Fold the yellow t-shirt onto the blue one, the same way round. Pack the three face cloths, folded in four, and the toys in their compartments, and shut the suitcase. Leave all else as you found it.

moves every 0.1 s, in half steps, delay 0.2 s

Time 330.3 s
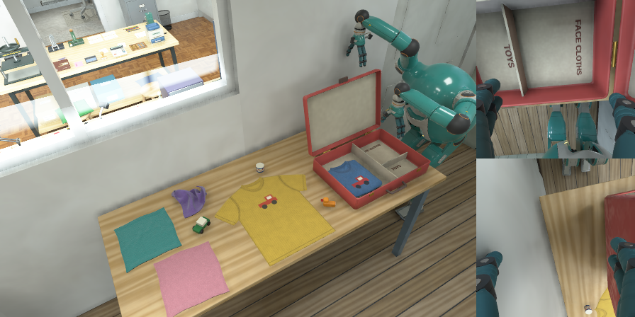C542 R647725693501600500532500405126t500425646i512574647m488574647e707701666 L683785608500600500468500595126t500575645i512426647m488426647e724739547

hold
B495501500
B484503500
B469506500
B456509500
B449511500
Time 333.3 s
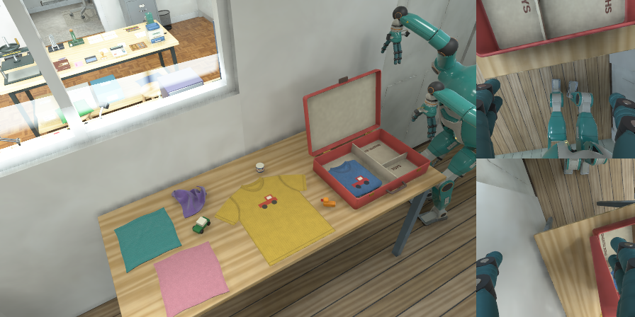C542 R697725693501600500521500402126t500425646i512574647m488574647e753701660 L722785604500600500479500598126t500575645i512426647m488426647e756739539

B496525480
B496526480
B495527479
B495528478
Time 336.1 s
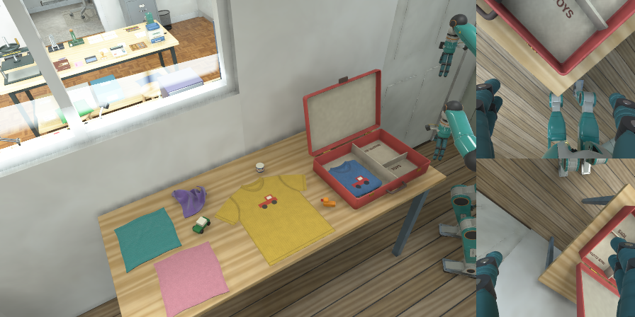C542 R749725647500600499463500407126t500425646i512574647m488574647e777701587 L721785559500600500537500593126t500575645i512426647m488426647e712739486

B494540468
B494540468
B493540469
B493540469
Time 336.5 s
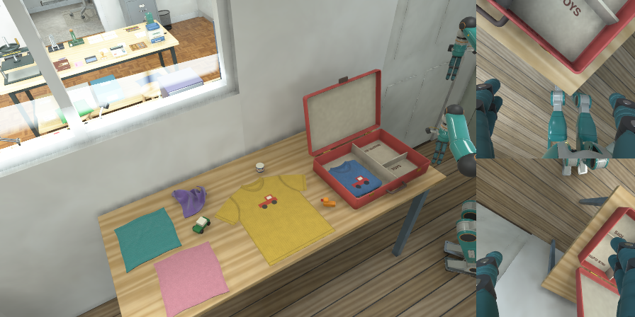C542 R755725637500600499454500411126t500425646i512574647m488574647e777701575 L718785552500600500546500589126t500575645i512426647m488426647e702739480

B494540469
B494540469
B493539469
B493538469
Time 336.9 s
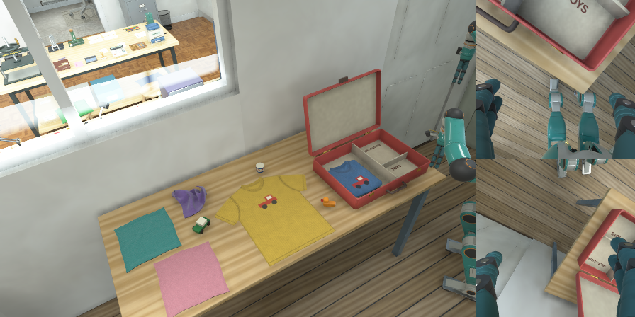C542 R759724627500600499446500416126t500425646i512574647m488574647e776701565 L715785546500600500554500584126t500575645i512426647m488426647e694739476

B494539470
B494538470
B494537471
B494537471
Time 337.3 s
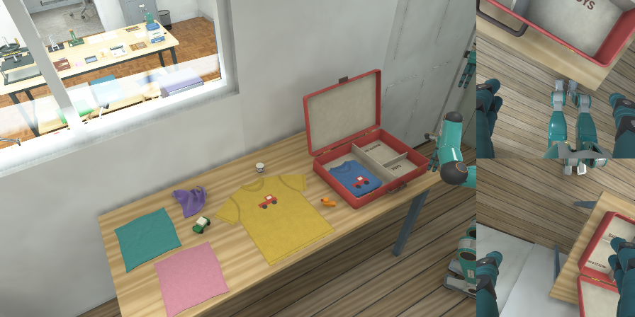C542 R763724616500600499439499421126t500425646i512574647m488574647e773701553 L711785540500600500561500579126t500575645i512426647m488426647e684739472

B494536472
B494536472
B494535473
B494534473
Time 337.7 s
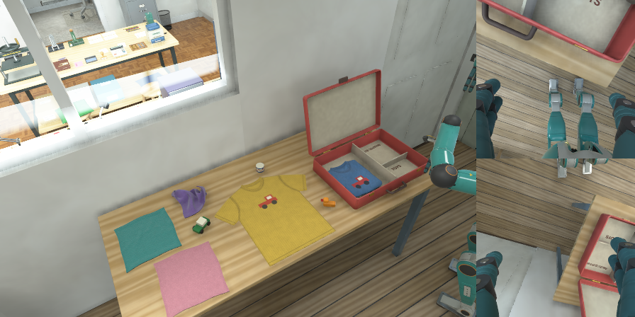C542 R765725606500600499432500427126t500425646i512574647m488574647e770701542 L707785534500600500568500573126t500575645i512426647m488426647e673739470

B495533474
B495533474
B495531475
B495530476
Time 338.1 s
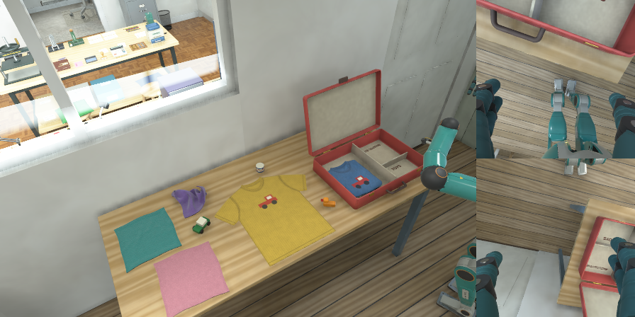C542 R767725595500600499425500434126t500425646i512574647m488574647e765701529 L702785529500600500575500567126t500575645i512426647m488426647e661739468

B495530477
B495529478
B495528478
B495527479
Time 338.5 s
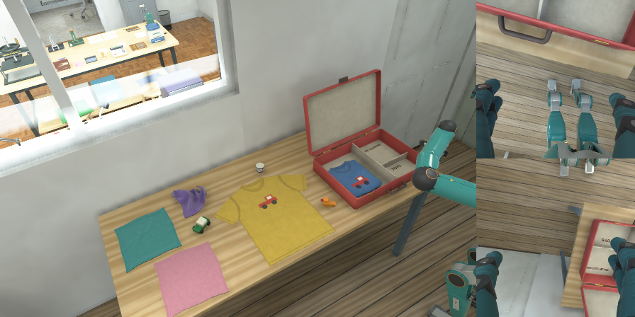C542 R767725588500600499421500439126t500425646i512574647m488574647e762701523 L698785526500600500579500562126t500575645i512426647m488426647e655739467

B495525480
B496524481
B496523482
B496523482
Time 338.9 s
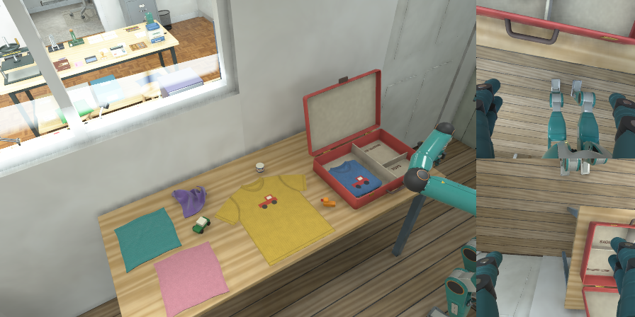C542 R767725580500600499417500444126t500425646i512574647m488574647e758701516 L694785522500600500583500556126t500575645i512426647m488426647e647739467

B496521483
B496520484
B497519486
B497517487
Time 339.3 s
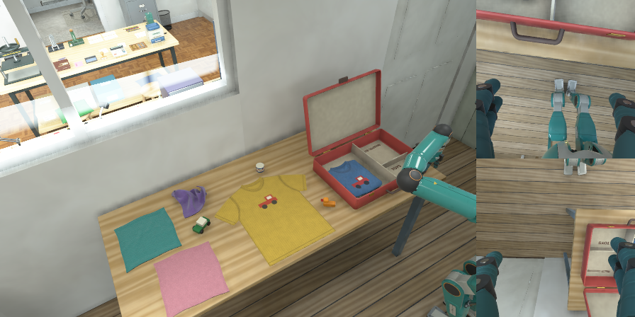C542 R767724573500600499414500448126t500425646i512574647m488574647e754701510 L691785520500600500585500552126t500575645i512426647m488426647e641739467

B497516487
B497515488
B498513489
B498512491
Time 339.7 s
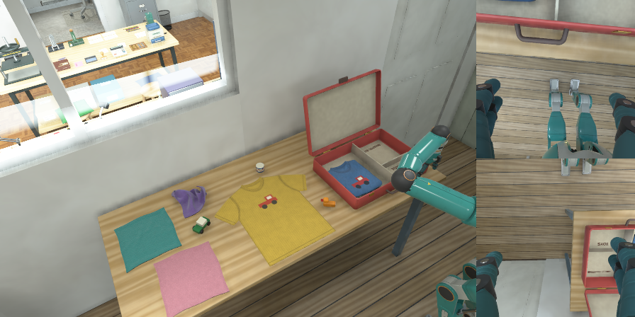C542 R766725568500600499412500452126t500425646i512574647m488574647e750701505 L688785518500600500588500548126t500575645i512426647m488426647e636739467

B498511492
B498510493
B498508493
B499507494
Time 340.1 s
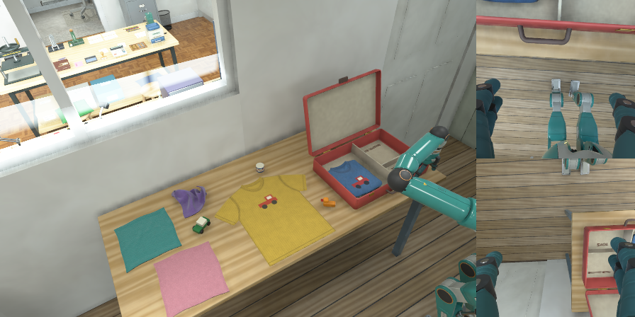C542 R765725565500600499411500455126t500425646i512574647m488574647e747701502 L686785517500600500589500546126t500575645i512426647m488426647e632739468

B499505496
B499504497
hold
B500501499
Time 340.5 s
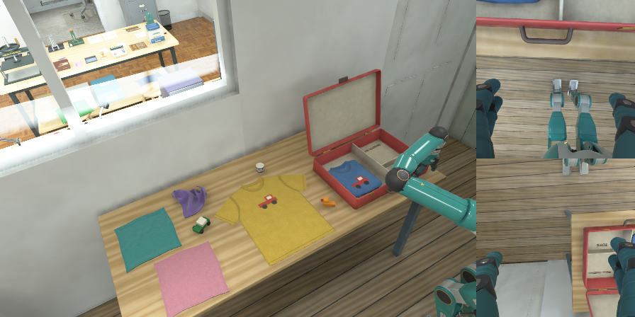C542 R765725563500600499410500456126t500425646i512574647m488574647e746701501 L685785517500600500590500544126t500575645i512426647m488426647e630739468

B500501500
B500503500
B500504500
B500506500
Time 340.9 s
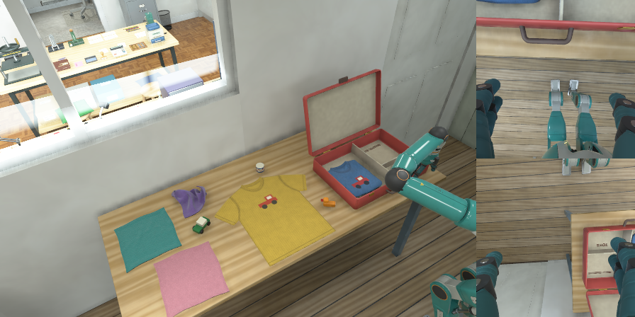C542 R765725563500600499410500456126t500425646i512574647m488574647e746701500 L685785517500600500590500544126t500575645i512426647m488426647e630739468

B501508500
B501511500
B501513500
B500514500
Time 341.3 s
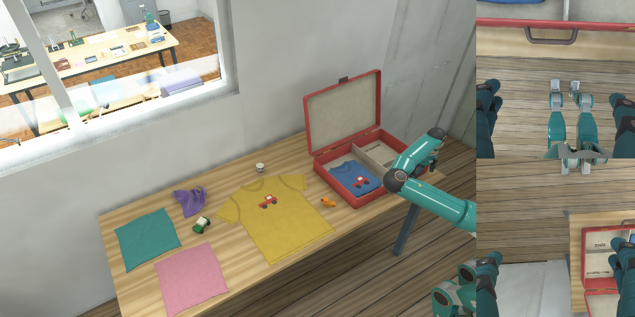C542 R762725562500600499410500456126t500425646i512574647m488574647e744701499 L682785515500600500590500544126t500575645i512426647m488426647e627739467

B500515500
B501517500
B501520500
B501522500
